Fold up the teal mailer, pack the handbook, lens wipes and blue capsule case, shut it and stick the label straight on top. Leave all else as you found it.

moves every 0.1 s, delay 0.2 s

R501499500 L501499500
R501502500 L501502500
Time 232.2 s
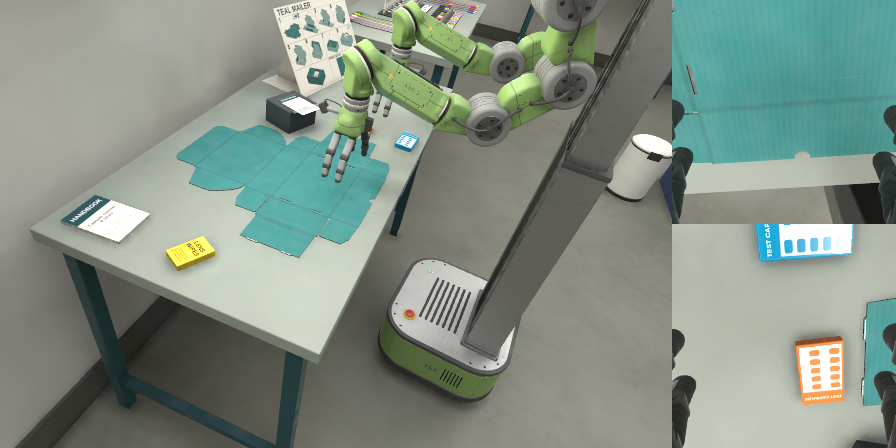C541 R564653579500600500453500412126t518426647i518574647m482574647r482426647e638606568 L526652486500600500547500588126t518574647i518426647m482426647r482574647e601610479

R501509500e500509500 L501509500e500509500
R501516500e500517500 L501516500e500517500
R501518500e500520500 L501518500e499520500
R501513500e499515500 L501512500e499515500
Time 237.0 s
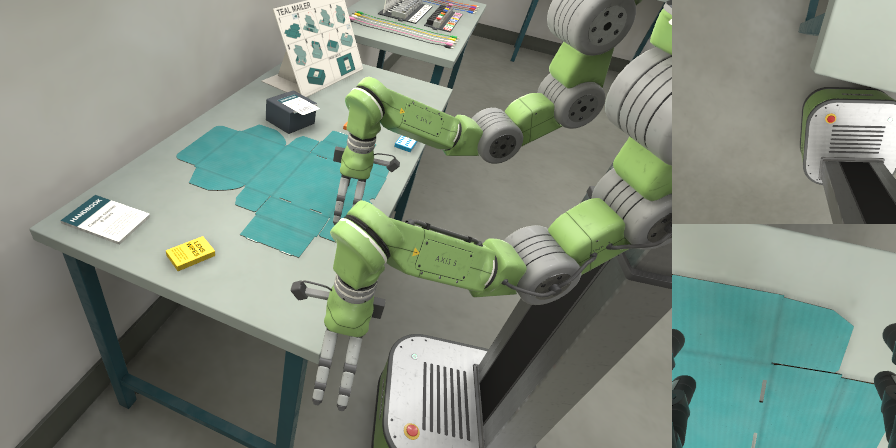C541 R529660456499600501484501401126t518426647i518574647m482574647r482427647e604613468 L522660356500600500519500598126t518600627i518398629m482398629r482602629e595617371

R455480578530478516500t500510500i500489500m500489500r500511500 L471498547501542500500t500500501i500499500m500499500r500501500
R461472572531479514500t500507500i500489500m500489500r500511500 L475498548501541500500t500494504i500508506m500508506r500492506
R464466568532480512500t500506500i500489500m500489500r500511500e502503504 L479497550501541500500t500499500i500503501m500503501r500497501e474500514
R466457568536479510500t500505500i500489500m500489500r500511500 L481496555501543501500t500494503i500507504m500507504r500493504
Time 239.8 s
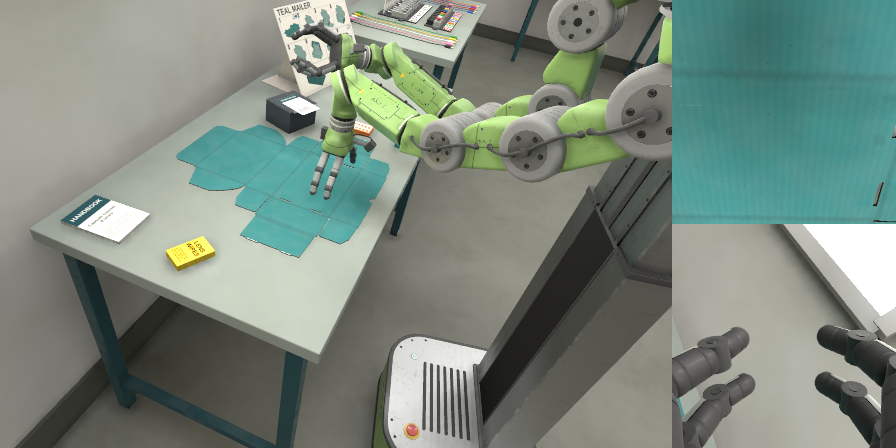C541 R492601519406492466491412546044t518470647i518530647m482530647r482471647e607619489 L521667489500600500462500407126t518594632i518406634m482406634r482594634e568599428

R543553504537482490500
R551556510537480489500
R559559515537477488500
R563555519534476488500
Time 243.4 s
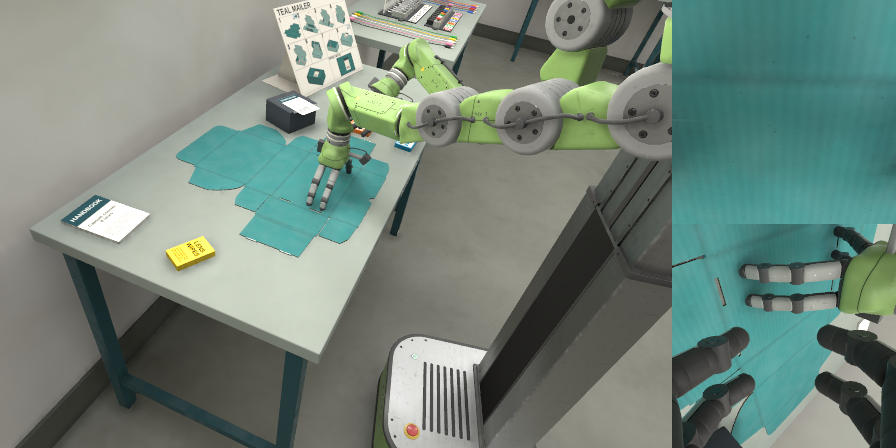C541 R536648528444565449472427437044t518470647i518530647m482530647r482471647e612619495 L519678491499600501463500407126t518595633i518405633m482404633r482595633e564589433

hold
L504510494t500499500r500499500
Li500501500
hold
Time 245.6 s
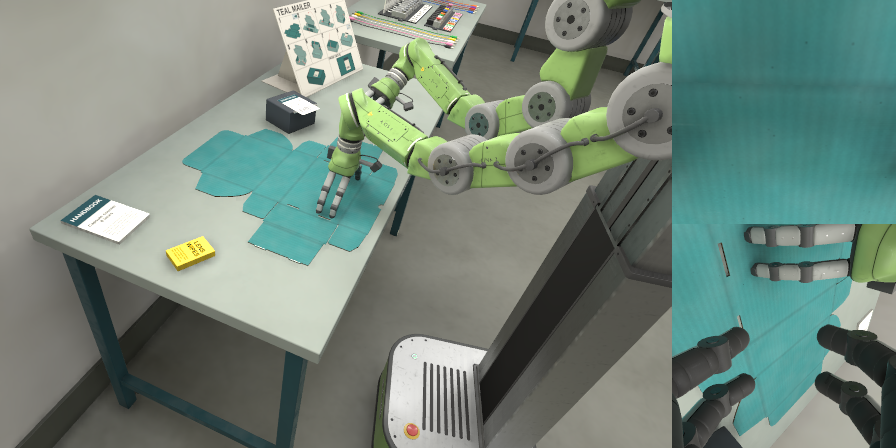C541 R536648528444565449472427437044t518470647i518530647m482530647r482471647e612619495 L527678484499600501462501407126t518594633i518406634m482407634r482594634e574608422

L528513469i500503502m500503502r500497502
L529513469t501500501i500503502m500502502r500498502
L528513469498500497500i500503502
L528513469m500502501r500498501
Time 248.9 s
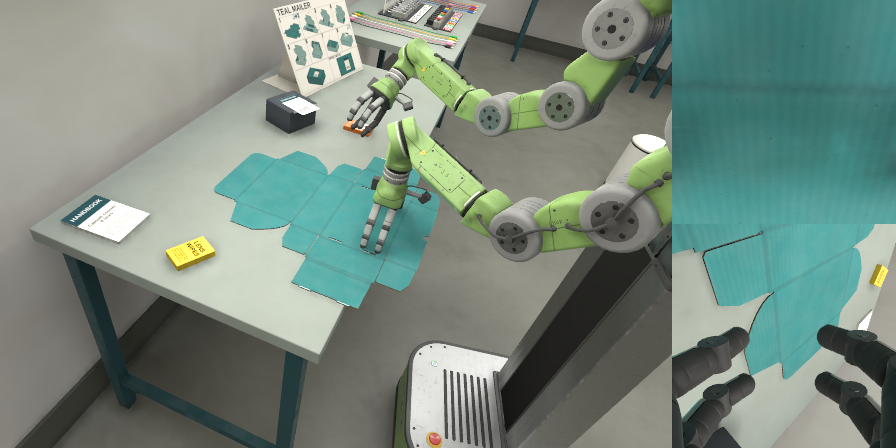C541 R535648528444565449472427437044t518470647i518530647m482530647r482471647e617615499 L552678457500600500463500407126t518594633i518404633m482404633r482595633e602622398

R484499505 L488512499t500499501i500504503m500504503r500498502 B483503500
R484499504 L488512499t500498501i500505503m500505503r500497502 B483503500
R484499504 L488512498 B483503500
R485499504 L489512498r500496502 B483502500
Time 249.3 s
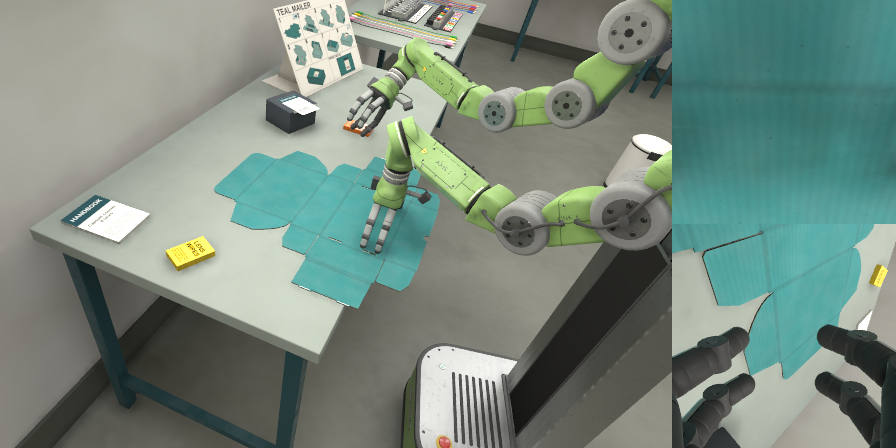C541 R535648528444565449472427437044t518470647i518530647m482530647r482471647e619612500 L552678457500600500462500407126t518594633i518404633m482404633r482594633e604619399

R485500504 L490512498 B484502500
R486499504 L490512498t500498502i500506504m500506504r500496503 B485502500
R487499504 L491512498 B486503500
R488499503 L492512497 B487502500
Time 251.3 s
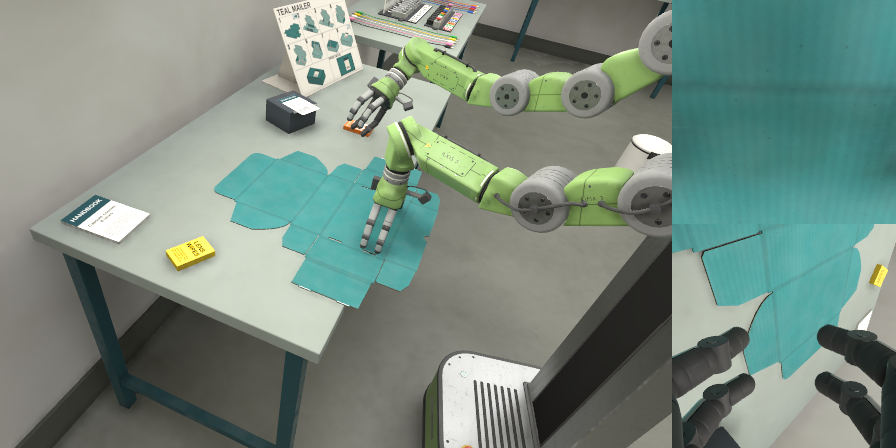C541 R535648528444565449472427437044t518470647i518530647m482530647r482471647e623602503 L552678457500600500462500407126t518594633i518405633m482405633r482594634e607608403

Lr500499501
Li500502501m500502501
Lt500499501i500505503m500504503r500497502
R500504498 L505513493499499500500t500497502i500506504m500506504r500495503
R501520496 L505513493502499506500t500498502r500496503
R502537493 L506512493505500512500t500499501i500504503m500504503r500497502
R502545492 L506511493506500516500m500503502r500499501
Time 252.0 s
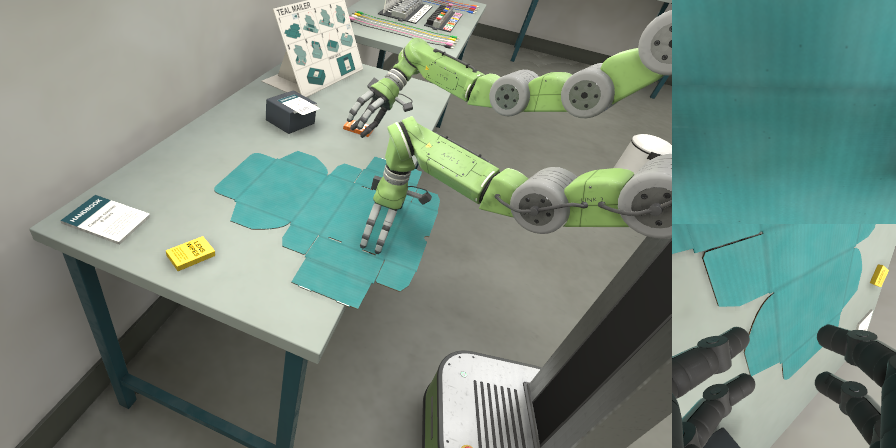C541 R535649527444565449472427437044t518470647i518530647m482530647r482471647e623602503 L552678457498600501463500407126t518593633i518405633m482405633r482593634e607608403

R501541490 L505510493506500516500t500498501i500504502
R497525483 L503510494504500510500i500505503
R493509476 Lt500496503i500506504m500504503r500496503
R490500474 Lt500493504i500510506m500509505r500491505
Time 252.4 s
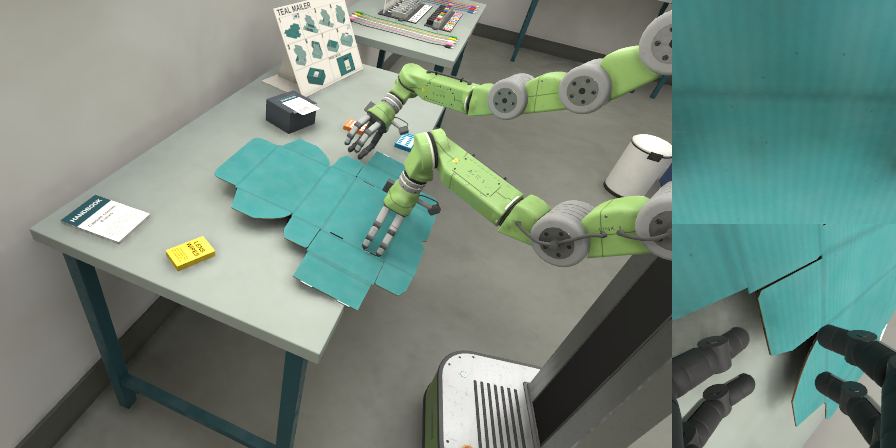C541 R536666524444565448472427438044t518470647i518530647m482530647r482471647e623604503 L553678456477597510462500407126t518596631i518404632m482405633r482595633e618618394

R491499475 Lt500491506i500514508m500512507r500487507
R495499485
Li500513507
Lt500493504i500510506m500508504r500492505
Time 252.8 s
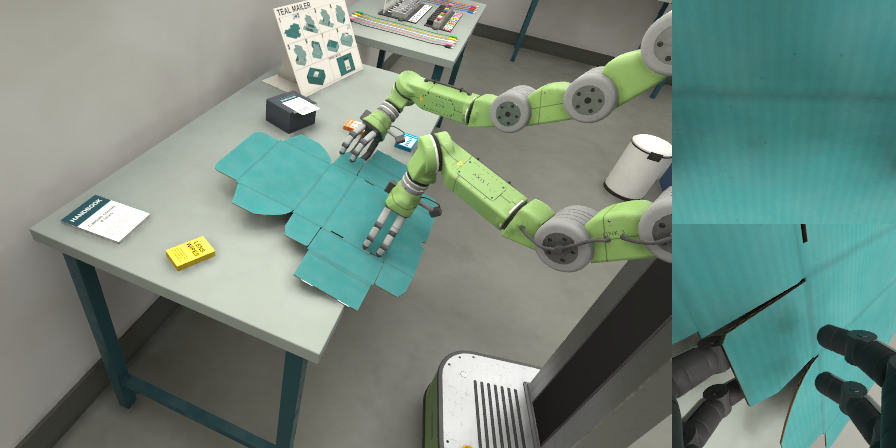C541 R533667514444566449472427437044t518470647i518530647m482530647r482471647e624609496 L553678456476596510462500407126t518595632i518405633m482407634r482593634e620620393

Lt500495503i500508505m500505503r500495504
R499500499 Lt500496503i500506504m500503502r500496503
Lt500497502i500504503m500502501r500497502
R500495499502500498500 L501510497498499499500
R502487500506499495500 L501509497498499497500
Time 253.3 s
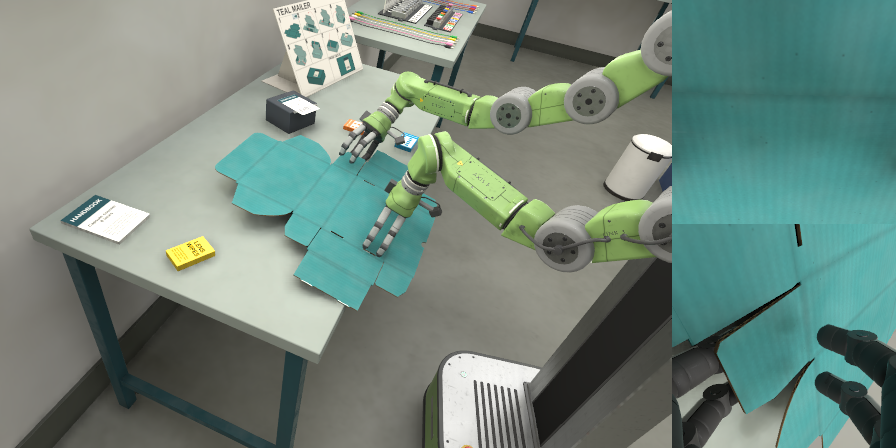C541 R532667513444565449472427437044t518470647i518530647m482530647r482471647e624609495 L553678456476596511462501407126t518596631i518405633m482407634r482594634e620620393

R501485498510498493500 L501509497497500495500t500496503
R499489495511498493500t500501500 L501509497496500494500i500506504m500503503r500496503
R497494494512498492500 L501509497497499494500m500504503
R497496494512498492500 L501510497497499494500m500504503
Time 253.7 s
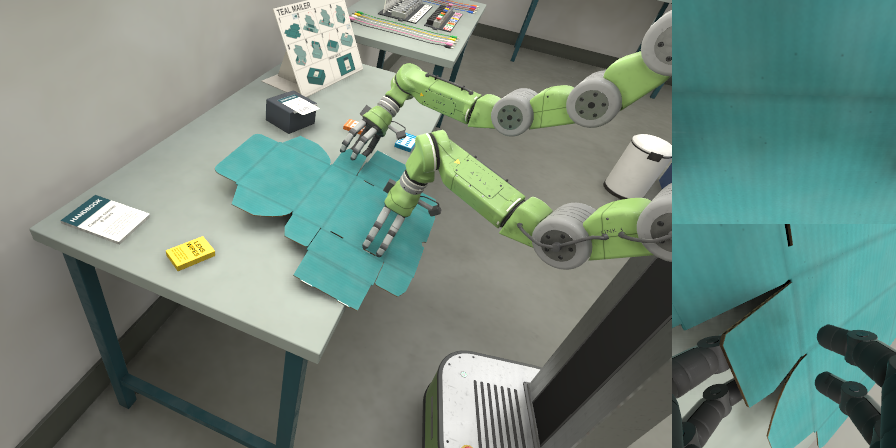C541 R533663513448572454469434432044t518470647i518530647m482530647r482471647e624610493 L553678456479597509462500407126t518596631i518404633m482407634r482594634e619619394

R496497492513498492500 L501510497496500494500i500505503m500503502r500497502
R495499490515498491500 L501510497496500493500
R493499489516498491500 L502510497497499493500
R493500489517498491500 L502510497496499494500
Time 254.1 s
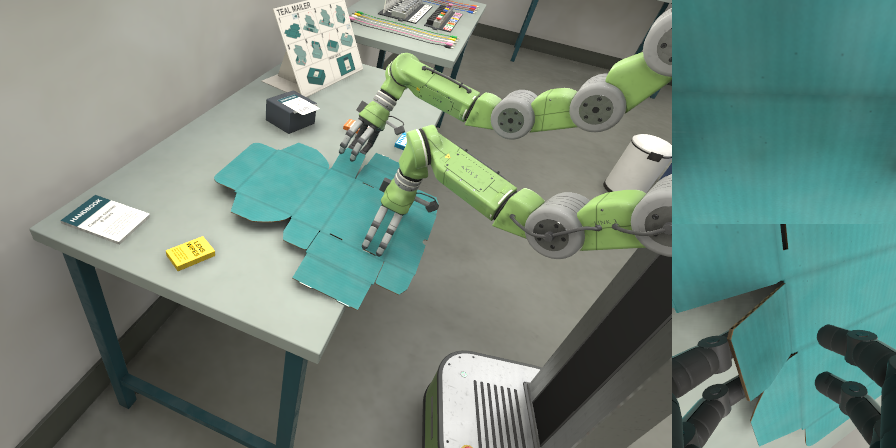C541 R532662511458584466465450421044t518470647i518530647m482530647r482470647e622609489 L553678456486599506462500407126t518596632i518404633m482406634r482594634e615615397

R493499489517498491500 L502510497496500494500
R493497489518499490500r500501499 L502510497497500494500t500497502m500502501r500497502
R493497489519500490500 L502510497497500495500i500503502r500498502
R494498488519500490500 L502510496497500495500m500501501
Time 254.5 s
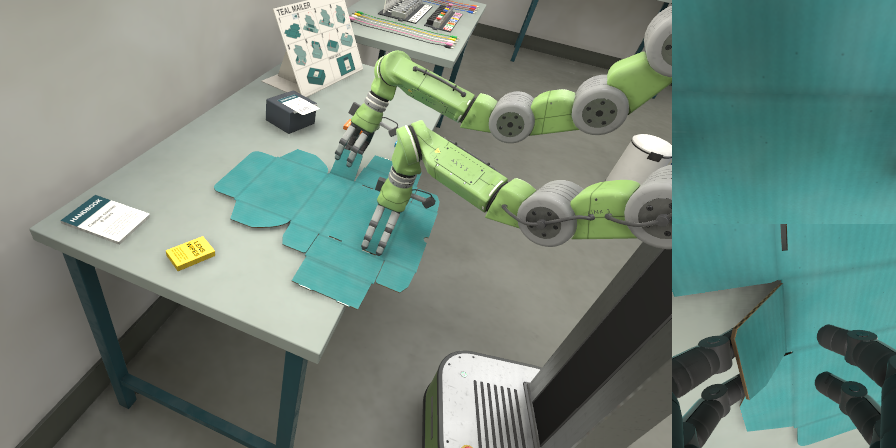C541 R530662507471595486462475411043t518470647i518530647m482530647r482469647e617608482 L553678456494600503462500407126t518596632i518405633m482406634r482594633e611612400

R496498491515499493500 L502510496497499496500r500498502
Lt500498502
R499500499502500499500 L503510496498500498500t500497502i500504502m500503502r500496502
R500501500r500502500 Li500504503
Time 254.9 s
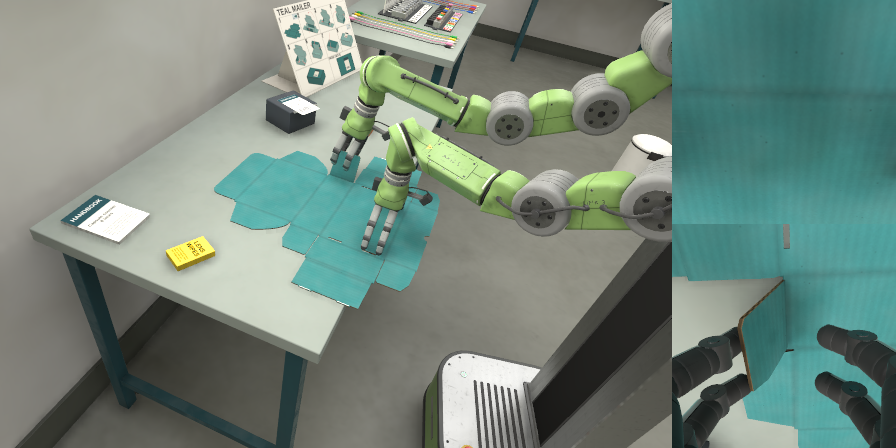C541 R528661504483598511461503408043t518470647i518530647m482530647r482469646e612605475 L553678456500600500463500407126t518595632i518405633m482406633r482595633e608608402

Rt500502500m500503500r500498500 Lt500498501i500503502m500502502r500497502
Rt500516501i500491502m500518501r500489500 Lm500502501r500498501
Rt500521498i500484497m500518501r500486500 Li500502502m500501501r500499501
Rt500524494i500483495m500517500r500492499
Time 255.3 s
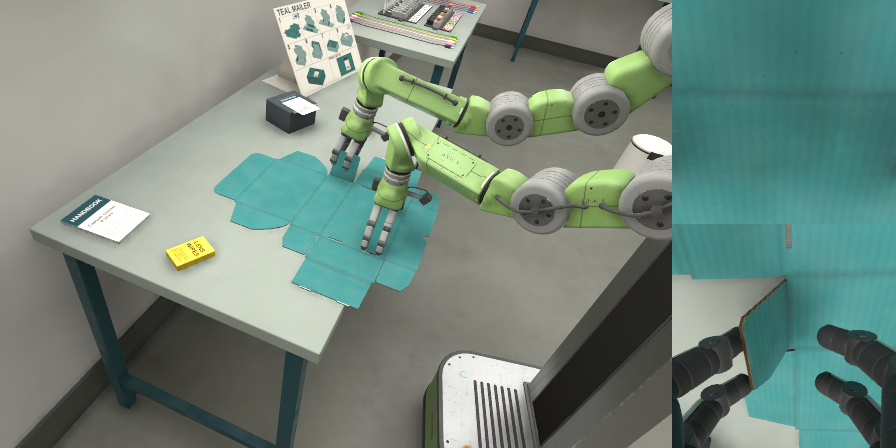C541 R528661504484598512461505408043t518471647i518530647m482530647r482469647e611605474 L553678456500600500463500407126t519595632i518405633m482406633r482594633e607608403

Rt500526489i500483494m500512500r500501500 Lt500499501
Rt500524488i500486496m500509500r500504500 Lt500497502i500505503m500504503r500497503
Rt500521489i500488496m500507500r500504500 Lt500496503i500507504m500506504r500494504
Rt500520490i500486495m500507500
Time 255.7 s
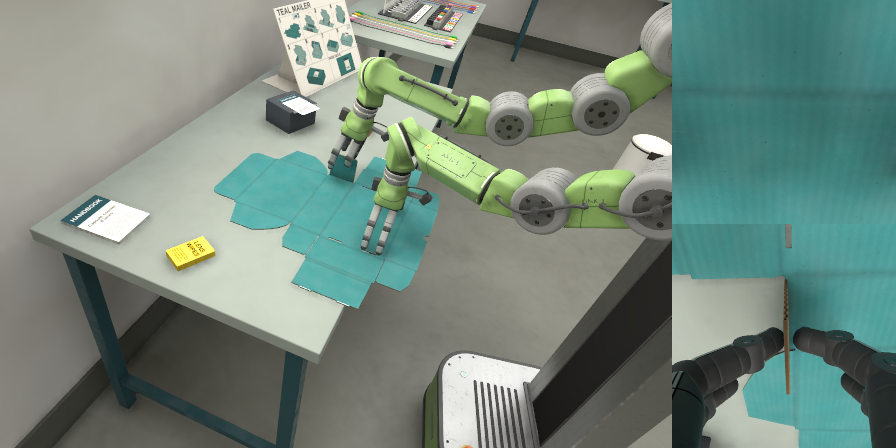C541 R528661504484598512462505408000t518497642i518513643m482551648r482459646e611605474 L553678456500600500462500407126t519595632i518404633m482405633r482594633e607608403

Rt500518491m500506500 Lt500497502m500505503r500495503
Rt500516491m500506500 Lt500498501i500504503m500503502r500496502
Rt500512492m500506500 Li500503502m500502502r500497502
Rt500508492m500506500 Lr500498502
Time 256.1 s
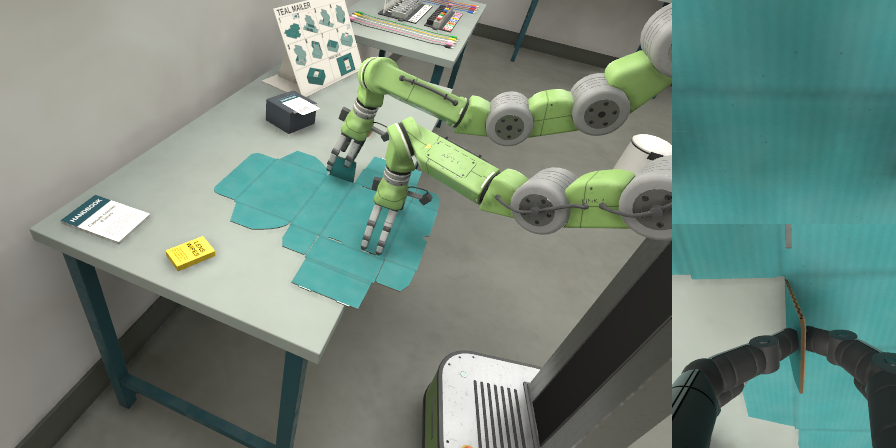C541 R528661504484598512462505408000t518504642i518517645m482560648r482462646e611605474 L553678456500600500463500407126t519594633i518405633m482406634r482594633e607608403

Rt500507492m500506499 Lt500499501i500503502m500502501r500499501
hold
Lt500498501i500504502m500503502r500497502
hold
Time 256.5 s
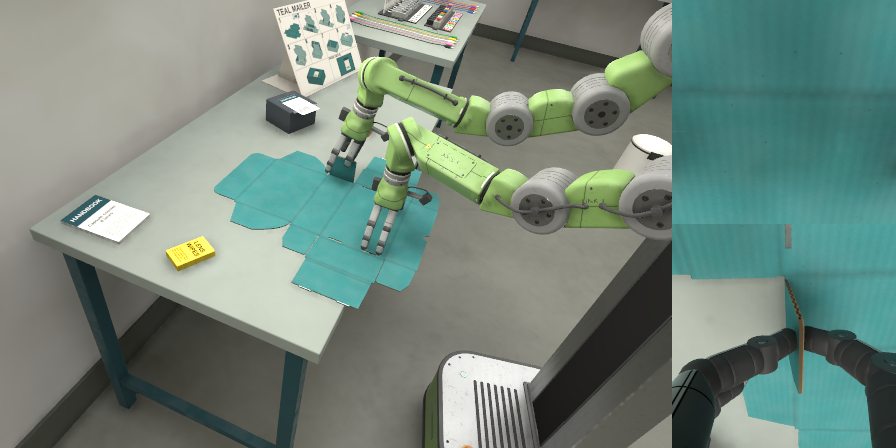C541 R528661504484598512462505408000t518502642i518516645m482568648r482462646e611605474 L553678456500600500463500407126t519595632i518405633m482406633r482595633e607608403

R499501500 Lt500498501i500502502m500501501r500498502
L503510496
Lt500498502i500504503m500503502r500496503
Lt500495504i500508505m500507505r500492505
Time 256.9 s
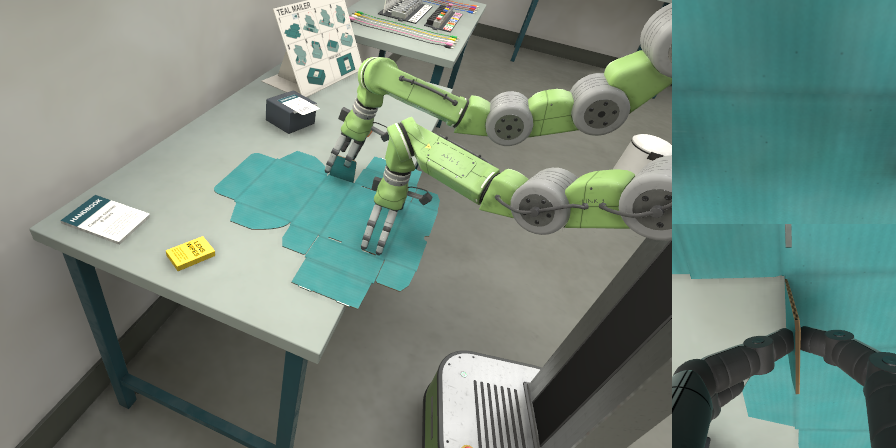C541 R528661504484598512462505408000t518501641i518514645m482570647r482462646e611605474 L553678456500600500463500407126t519595632i518405633m482406633r482595633e607608403

Lt500494504i500511506m500509506r500490506
R502501499500500499500 Lt500496502i500507504m500506504r500493504
R509500497500500497500 Lt500497501i500505503m500504503r500495503
R517499495499500496500 Lt500498501i500504502m500503502r500497502
R521500494499500495500 Lt500499501i500503502m500502502
R523503494499500494500 Lt500498502i500504503m500504503r500496503
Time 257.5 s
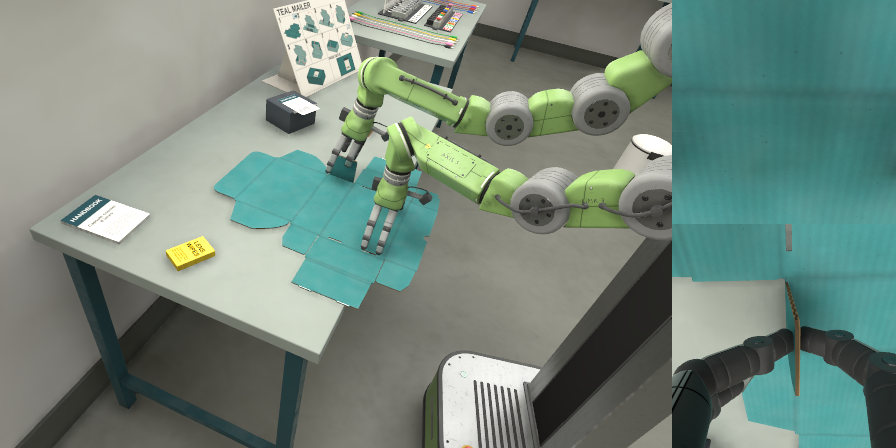C541 R529661504485598512462505408000t518501642i518514645m482570647r482462646e611605474 L553678456500600500463500407126t519594633i518405633m482406634r482594633e607608403

R523506493499500493500 Li500505503
R522509493499500494500 Li500505503
R520513493499500494500 Lt500498501i500504502m500503502r500497502
R519516493499500495500 L503508496t500499501i500503502
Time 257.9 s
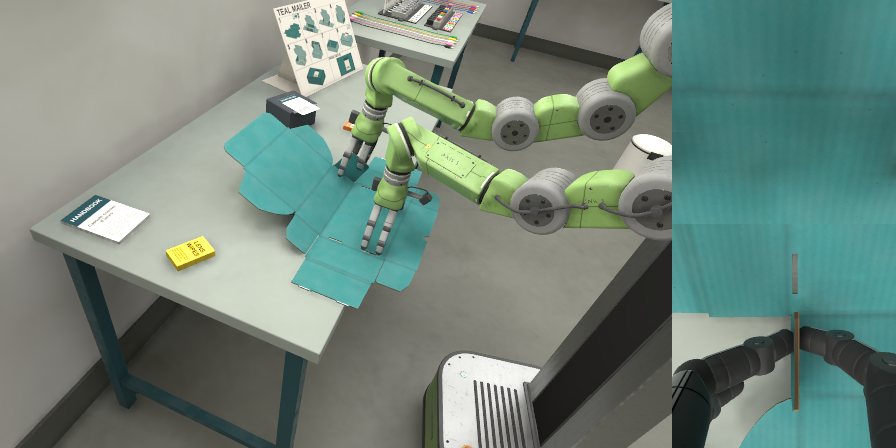C541 R537661501492599511462507408000t518501641i518515645m482570647r482462646e615608473 L553678456500600500462500407126t519594633i518405633m482406634r482595633e607608403

R518518493 L503499496i500502502m500501501r500498502
R515519494500500498500 L502492497i500502501r500498501
R510513495 L502492498i500501501
Lt500501499i500499499m500499499r500502499
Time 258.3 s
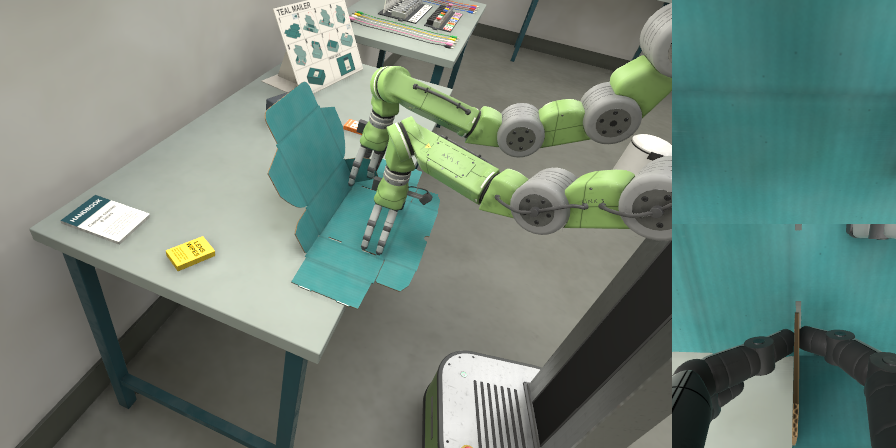C541 R544666499497600509462508408000t518502641i518515645m482570647r482462646e620611472 L553678456501600500462500407126t519594633i518406633m482406634r482594634e607608402

Li500498499
hold
hold
hold
